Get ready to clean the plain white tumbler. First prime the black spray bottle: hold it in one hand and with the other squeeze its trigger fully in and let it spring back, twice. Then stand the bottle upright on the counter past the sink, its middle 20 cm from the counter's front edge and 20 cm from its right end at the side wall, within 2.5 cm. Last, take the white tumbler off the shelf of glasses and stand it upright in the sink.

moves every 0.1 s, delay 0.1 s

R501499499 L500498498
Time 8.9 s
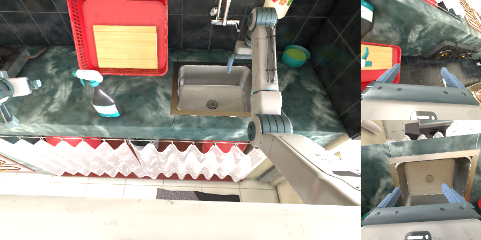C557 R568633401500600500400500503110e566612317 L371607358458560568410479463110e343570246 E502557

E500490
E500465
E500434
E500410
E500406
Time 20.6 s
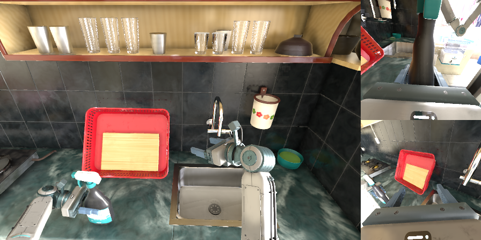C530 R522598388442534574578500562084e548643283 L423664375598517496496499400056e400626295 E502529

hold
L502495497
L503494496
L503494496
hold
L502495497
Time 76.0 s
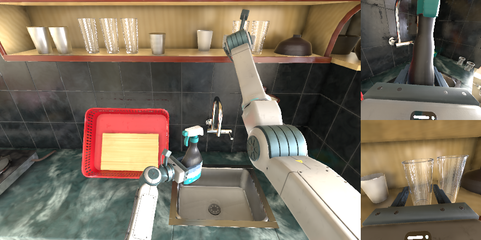C530 R564519465527507596596500473065e554559333 L518633405578517561562500421056e467642283 E502529

R495497481 L501492497494502493500
R493496473 L502490496491503490500
R492495463500501500500 L503488496489504487500
R492494455500503500500 L504487496487505485500
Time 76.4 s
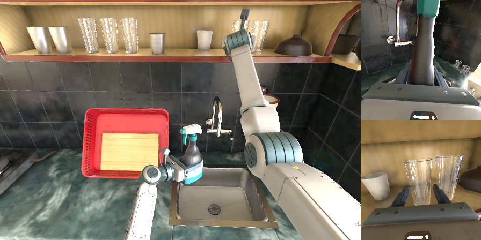C530 R563519461527507596596500473065e553565332 L518632405580516558560491420056e466642284 E502529

R495493447500506500500 L504485496486506484500
R500493442500510500500 L504485496485506484500
R504496440501511499500 L503485496485506484500
R505501442502511497500 L503485496485505483500
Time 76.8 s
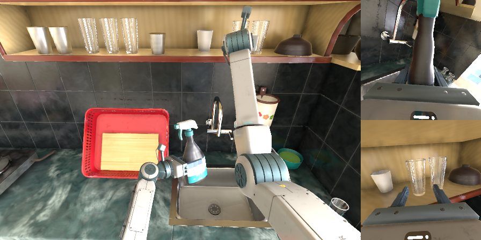C530 R561517445533507594594500467065e548578329 L520628404586510550550467420056e464640287 E502529

R506512449504508492500 L504485496485505483500
R507523457505504488527 L504484496485505483500
R507535466506500484500 L504485497485506484500
R507543474507498481500 L504485497485506484500
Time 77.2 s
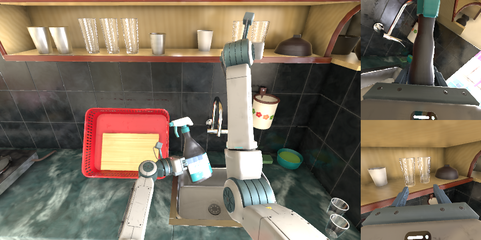C530 R563519429542502591591496459065e542593324 L521624404589502545538446425056e463639290 E502529

R505549478507497478500 L504485497486506484500
R503552480507497477500 L504485497486505484500
R500553480507497477500 L503486497488504486500
R498553480507497478500 L502488497490503488500
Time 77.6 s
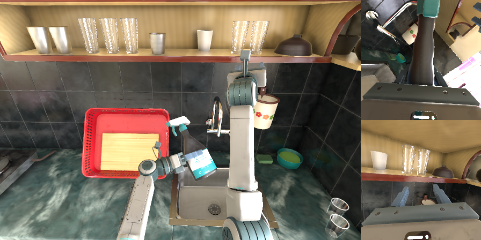C530 R565538420537484592588476460065e542616311 L523620403592490538518425437056e462638292 E502529

R498553480507497478500 L501490497493503492500
R497553481507497478500 L501493497495502494500
R497553481506496477500
R497553481506496477500
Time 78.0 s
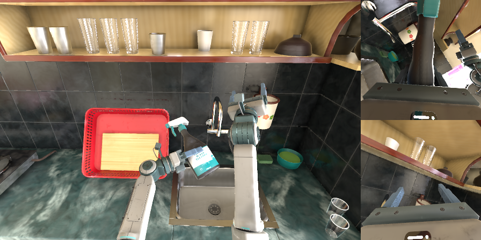C530 R564554415529470591582458460092e546633295 L523618403592484536508417444056e463637293 E502529

R497553479506496478500 L500496498
R497553478506495478500
R496553478505494478500
R496553478505495477500
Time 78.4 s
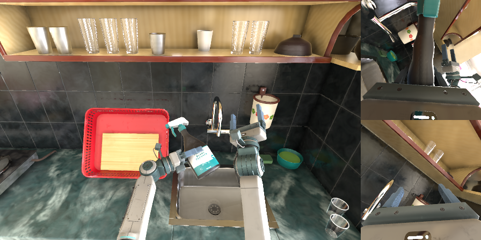C530 R563574409515457589570440460092e553645280 L523617403592483536506416445056e463637293 E502529

R496552477505495477500
R495552476505495478500
R494551475505495478500
R491551475505495478500
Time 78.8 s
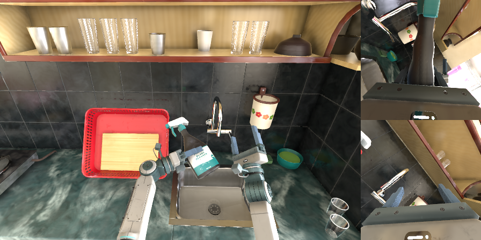C530 R562595401494450587551424460092e562651267 L523617403592483536506416445056e462637293 E502529

R488550475505494478500
R484549475505494478500
R478546476506494478500
R471543476507494478500
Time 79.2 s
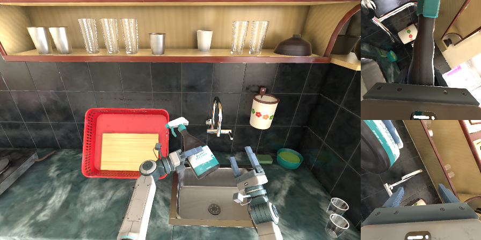C530 R559611394478449583535416459092e569654257 L523617403592483536506416445056e462637293 E502529

R462536478508493479500
R457530479509493481500
R456520483509493484500
R460512487508494487500
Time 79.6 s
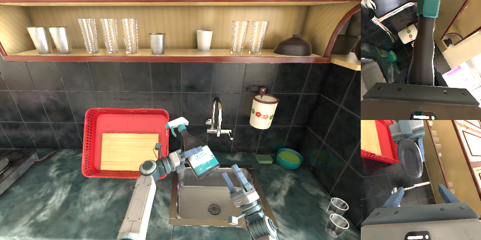C530 R547628386457451576514413452092e567656253 L523617403592483536506416445056e462637293 E502529

R469506492506495491500
R479502494504497494500
R489500496
R495498497
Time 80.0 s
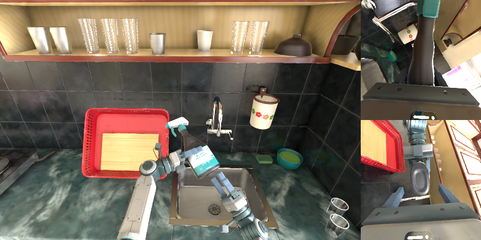C530 R536632383446451569506416446092e562655253 L523617403592483536506416445056e463637293 E502529

hold
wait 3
R500498499
R500498501
hold
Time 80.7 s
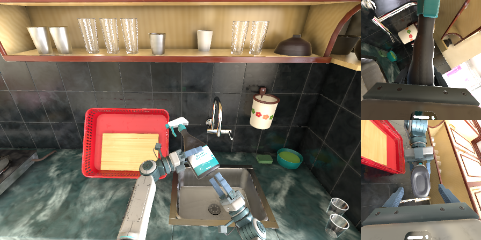C530 R534632382446452568506416445092e561655254 L523617403592483536506416445056e462637293 E502529

hold
hold
hold
R496497500
R492495503501502501500
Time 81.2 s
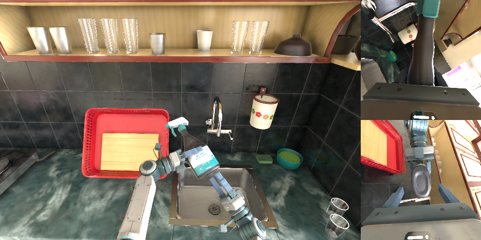C530 R534632383446452569506416445092e562655254 L523617403592483536506416445056e462637293 E502529

R486491508501503502500
R481488513502504502500
R480485517501503502500
R481484518
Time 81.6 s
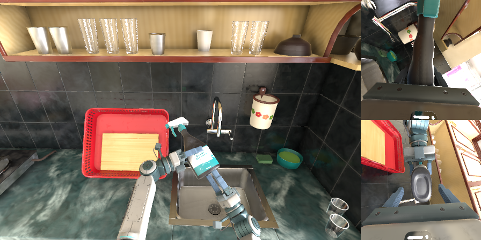C530 R531630386448450569506417444092e557655257 L523617403592483536506416445056e462637293 E502529

R484483518
R486484517
R488485514
R490487511
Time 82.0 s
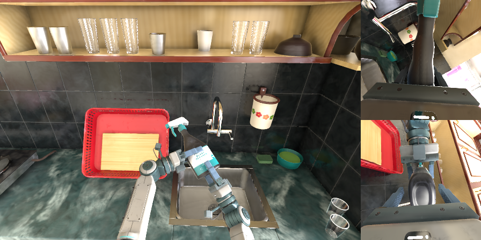C530 R525625393450449570506417444092e552652263 L523617403592483536506416445056e463637293 E502529

R493491507
R495493504
hold
R499497499
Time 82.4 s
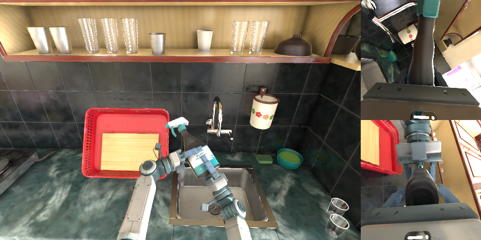C530 R522622397450449570506417444092e550651267 L523617403592483536506416445056e463637293 E502529

hold
R500498498500500500493
hold
hold
hold
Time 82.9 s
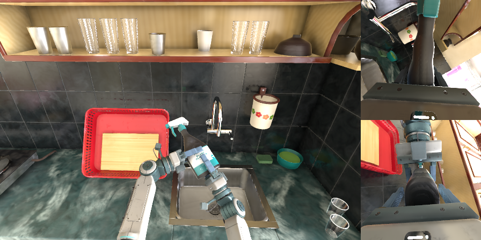C530 R522622397450449570506417444092e550650267 L523617403592483536506416445056e463637293 E502529

R500498498501500500493
hold
R500498498500500500493
hold
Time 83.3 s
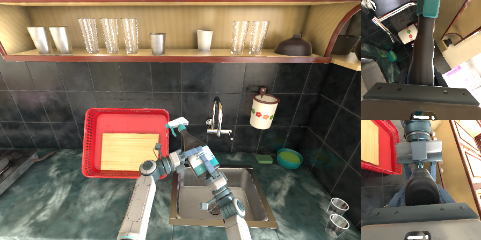C530 R522622397450449570506418444071e550650268 L523617403592483536506416445056e463637293 E502529

R499498497500500500493
hold
R499497497501500500493
hold
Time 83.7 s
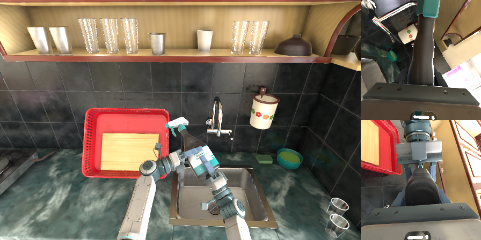C530 R522622397450449570506417444064e550650267 L523617403592483536506416445056e463637293 E502529

R500499499500500500493
R500499499
R500499499500500500493
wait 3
L500496497499501499536
hold
hold
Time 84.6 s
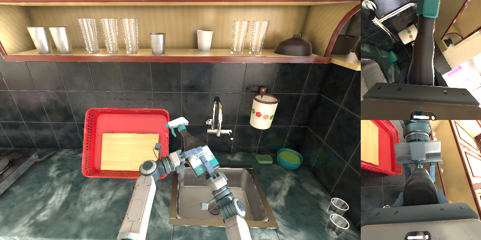C530 R522622397450449570506418444058e550650267 L523618404592483537507417445056e463637293 E502529

hold
hold
L500500497500500500500
L498500496
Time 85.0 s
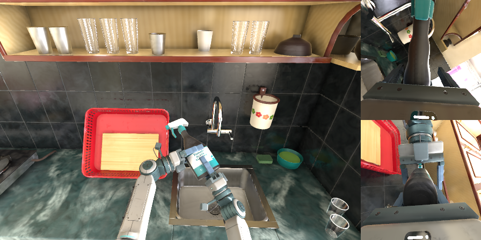C530 R522623397450450571505417445058e550651267 L523617403592483536506416446092e463637293 E502529

L494500495
L487501492
L478504487
R501493498 L470507483
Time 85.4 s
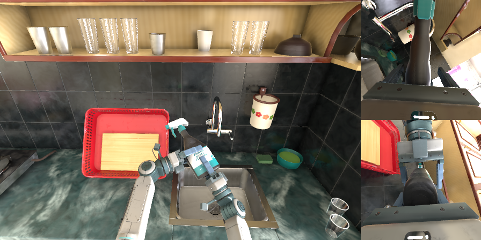C530 R522623397450450571505417445058e550651267 L522617403592483536506416445092e461638293 E502529

R504489499500500501500 L463509479
R509480501498500502500 L463509479501500500500
R515470502495500503500 L466507481
R519459502494500505500 L474505485
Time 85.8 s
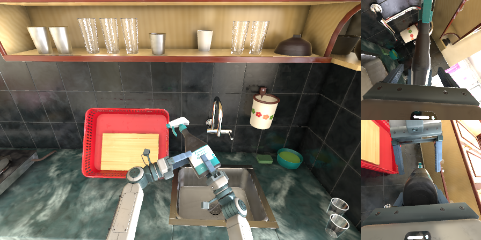C530 R523621398450451571506416446058e551651267 L510621397592483536506416445092e454643287 E502529

R519451499494499506500 L483503489
R515447495494499507500 L491501493
R510446491495498508500
R507447487496498508500
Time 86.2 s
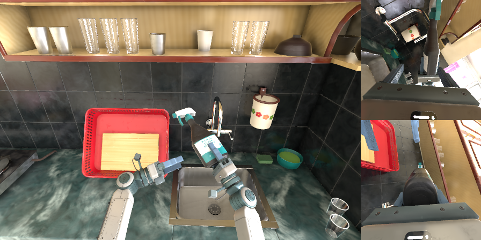C530 R530607399452455576510412454058e554651268 L503623393592483536506417445092e449645283 E502529

R504447485496498508500 L499498497500499500500
R503448484496498508500
R503448484497499509500
R504448483497499509500
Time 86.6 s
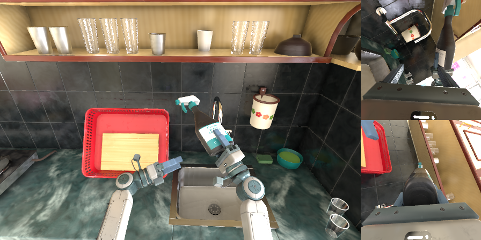C530 R532590395454457578518410462058e553650269 L503623393591483537506417445092e448646283 E502529

R504448483497499509500
R504447483497499509500
R503447484497499510500
R503445485497500510500
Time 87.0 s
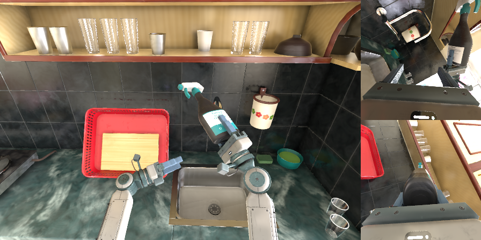C530 R533574390458458580527410467058e551649272 L503623393591483537506417445092e448646283 E502529

R504443486496500510500
R505442487495500510500 L499498498
R507441490493501511500
R508440494491503513500
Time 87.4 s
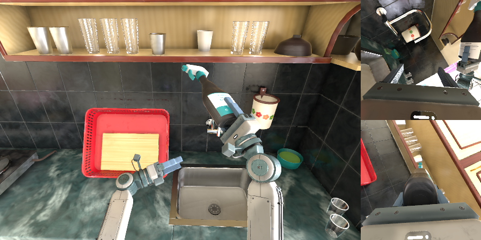C530 R535556386462460583537411474058e548645279 L503623393591483537506417445092e448646283 E502529

R510438498489504514500
R511438502488506515500
R512440507486507515500
R513446511485508515500
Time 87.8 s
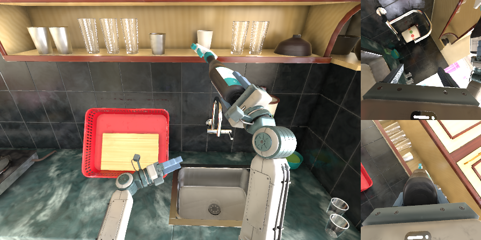C530 R538536385471468590549414485058e544634295 L503623393591483537506417445092e448646283 E502529

R513452515484508514500
R512461517483508513500
R510469517483508512500
R505476519486507511500
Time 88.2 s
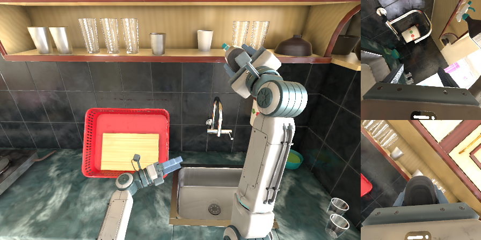C530 R542521390482481596561421496058e542615312 L503623393591483537506417445092e448646283 E502529

R501483523489507509500
R498490530492507509500
R495499539494506508500
R495506546496505507500
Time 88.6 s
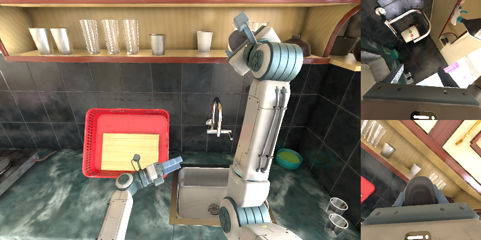C529 R544513397493497600571430503058e540601322 L503623393591483537506417445092e448646284 E502529

R495512551497503506500
R496516550497500506500
R496519548496497505500
R499521546
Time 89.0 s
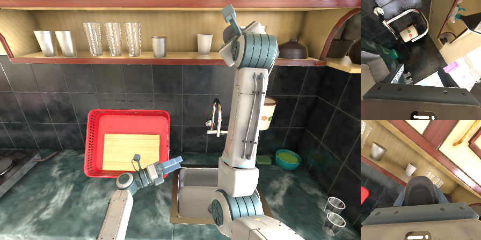C529 R543509407505498600576435495058e536597327 L503621396591482537506417444092e449646290 E502529

R501523544
hold
R504525542
hold
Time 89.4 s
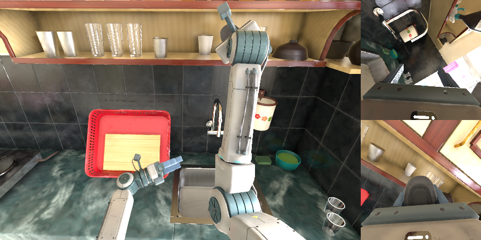C528 R542508410509499600577436493058e535595329 L503621397591482537506417444092e450646291 E502529

hold
R506509521499500501500 L504509515
hold
hold
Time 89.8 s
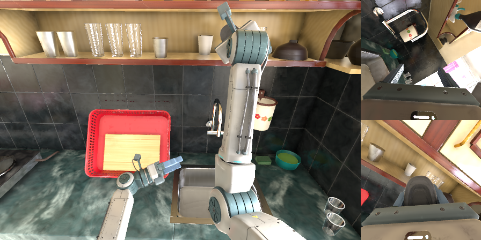C528 R542508410509499600577437492058e535595328 L503621397591482537506417444092e450646291 E502529

R503510517
hold
R500511512
R499511510
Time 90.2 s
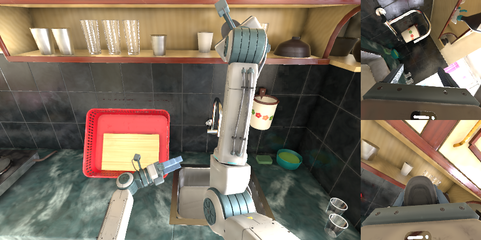C529 R542507407514496599575435487058e531594323 L503623395591483537506417445092e449646286 E502529

R496511506496493503500
R494512502496493503500 L501502504
R492511495496491503500
R490510487497490503500
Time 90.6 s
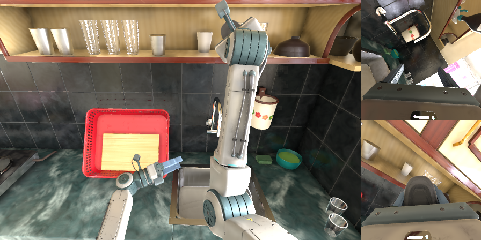C529 R542508405512496599575435488058e530595322 L503623394591483537507417445092e448646285 E502529

R487507484499487502500
R487503485505486500500
R487499487510485497500
R487496486514484496500 L500498499
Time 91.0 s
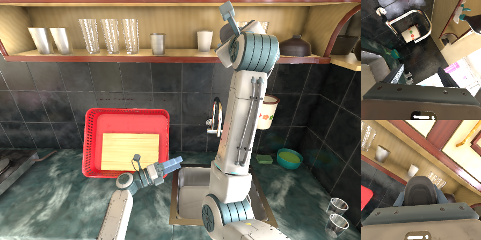C529 R538510399501496600577436497058e529598319 L503623394591483537506417445092e448646284 E502529

R488493484515484495500
R489492482515485495500
R490493483514487496500
R491495485512489497500
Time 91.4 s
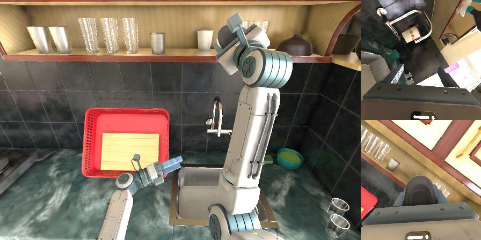C530 R534509395482482597575434502058e535605316 L503623393591483537506417445092e448646282 E502529

R494496489510492497500
R495497493507494498500
R498496495505497498500
hold
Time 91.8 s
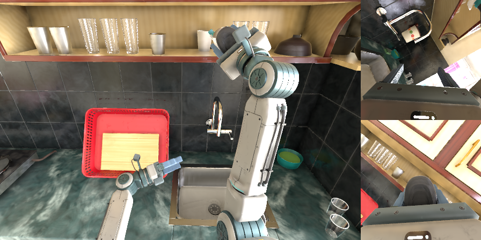C530 R531509392470473591573431503058e539609315 L503623393591483537506417445092e448646283 E502529

hold
R499496496 L500498497
hold
hold
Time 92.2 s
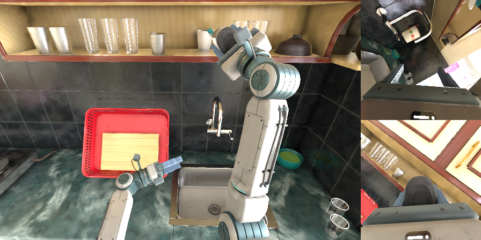C530 R531509391469472591572431503058e539610315 L503623393591483537506417445092e448646283 E502529

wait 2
R500497497
hold
R500496496
hold
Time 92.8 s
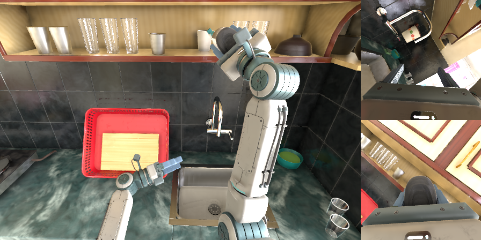C530 R531509391469472591572431503058e539610314 L503623393591483537506417445092e448646283 E502529

hold
hold
R500496500502500500500
R500495504503501501500
R501494512503502502500
